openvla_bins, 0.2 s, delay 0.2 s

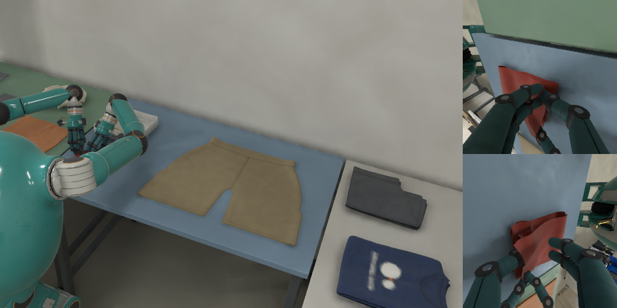R -554 2 1990, -44 90 8, -20 0 -98, 27, tips 0 -22 145, 12 21 146, -12 21 146. L -631 -15 2034, 5 99 9, 25 -10 96, 0, tips 0 7 146, 12 -4 147, -12 -1 147. Base. Camera 2093, 9 -80 -60

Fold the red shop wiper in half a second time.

129 127 129 128 128 128 54 128 128 128 128 128 128 128 128 128 128 128 128 128 128 128 0 128 128 128 128 128 128 128 128 128 128 128 128
